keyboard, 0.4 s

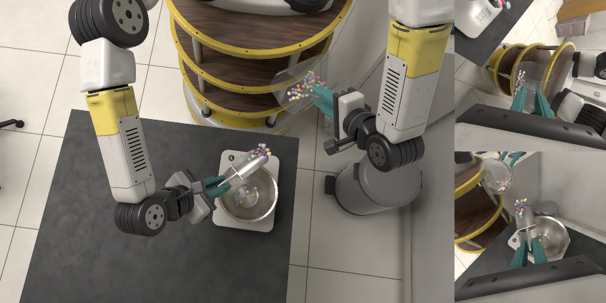R -6 865 160, 57 74 36, 60 -7 -80, 15. L 230 796 363, -31 65 69, -21 -76 62, 22. Camera 1745, 1 96 27, 100 -1 0

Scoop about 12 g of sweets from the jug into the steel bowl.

R> a19 f3 s56 k3 x14 L> d6 w5 k3 j3 x22
